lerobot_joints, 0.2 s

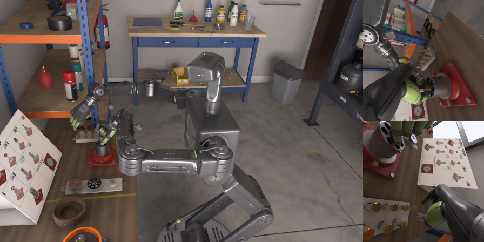R joints 76 54 -66 81 84 -56 -46, 624 -316 92, 38 -23 -89, 50 87 -1, 14, tips 15 26 124, 16 67 125, 6 44 75, -10 40 66, -22 39 60. L joints 93 1 -91 91 53 -61 14, 496 -166 105, 51 14 -85, -25 97 1, 11, tips 15 -29 125, 15 -66 126, 7 -44 66, -10 -42 59, -22 -40 54. Torso joints 360. Base. Camera 370 1039 992, -18 -82 -54, -98 17 6
{"right_j1.pos": 75.8, "right_j2.pos": 54.5, "right_j3.pos": -66.4, "right_j4.pos": 81.3, "right_j5.pos": 83.8, "right_j6.pos": -56.4, "right_j7.pos": -45.8, "right_grip.pos": 14, "right_thumb_x.pos": 15.0, "right_thumb_y.pos": 26.5, "right_thumb_z.pos": 124.1, "right_index_x.pos": 15.5, "right_index_y.pos": 67.2, "right_index_z.pos": 125.0, "right_middle_x.pos": 6.2, "right_middle_y.pos": 43.5, "right_middle_z.pos": 74.6, "right_ring_x.pos": -9.8, "right_ring_y.pos": 40.1, "right_ring_z.pos": 65.8, "right_little_x.pos": -21.6, "right_little_y.pos": 38.7, "right_little_z.pos": 60.0, "left_j1.pos": 93.2, "left_j2.pos": 1.2, "left_j3.pos": -91.2, "left_j4.pos": 90.7, "left_j5.pos": 53.5, "left_j6.pos": -60.6, "left_j7.pos": 13.9, "left_grip.pos": 11, "left_thumb_x.pos": 14.9, "left_thumb_y.pos": -29.3, "left_thumb_z.pos": 124.9, "left_index_x.pos": 14.8, "left_index_y.pos": -66.3, "left_index_z.pos": 125.6, "left_middle_x.pos": 6.8, "left_middle_y.pos": -43.7, "left_middle_z.pos": 65.8, "left_ring_x.pos": -9.7, "left_ring_y.pos": -41.6, "left_ring_z.pos": 59.2, "left_little_x.pos": -21.8, "left_little_y.pos": -40.4, "left_little_z.pos": 53.7, "t1.pos": 360.2, "forward.pos": 0.0, "left.pos": 0.0, "turn_left.pos": 0.0}

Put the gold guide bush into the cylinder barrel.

{"right_j1.pos": 75.8, "right_j2.pos": 54.5, "right_j3.pos": -66.4, "right_j4.pos": 81.3, "right_j5.pos": 83.8, "right_j6.pos": -56.4, "right_j7.pos": -45.8, "right_grip.pos": 15, "right_thumb_x.pos": 15.1, "right_thumb_y.pos": 26.1, "right_thumb_z.pos": 124.6, "right_index_x.pos": 15.4, "right_index_y.pos": 67.6, "right_index_z.pos": 125.0, "right_middle_x.pos": 6.1, "right_middle_y.pos": 43.5, "right_middle_z.pos": 74.6, "right_ring_x.pos": -9.9, "right_ring_y.pos": 40.0, "right_ring_z.pos": 66.3, "right_little_x.pos": -21.3, "right_little_y.pos": 38.6, "right_little_z.pos": 59.6, "left_j1.pos": 92.9, "left_j2.pos": 1.1, "left_j3.pos": -91.3, "left_j4.pos": 90.5, "left_j5.pos": 53.2, "left_j6.pos": -60.4, "left_j7.pos": 13.9, "left_grip.pos": 0, "left_thumb_x.pos": 15.5, "left_thumb_y.pos": -36.3, "left_thumb_z.pos": 123.4, "left_index_x.pos": 15.5, "left_index_y.pos": -59.7, "left_index_z.pos": 124.7, "left_middle_x.pos": 6.7, "left_middle_y.pos": -44.1, "left_middle_z.pos": 65.6, "left_ring_x.pos": -9.8, "left_ring_y.pos": -42.0, "left_ring_z.pos": 58.8, "left_little_x.pos": -21.6, "left_little_y.pos": -40.4, "left_little_z.pos": 53.8, "t1.pos": 360.2, "forward.pos": 0.0, "left.pos": 0.0, "turn_left.pos": 0.0}
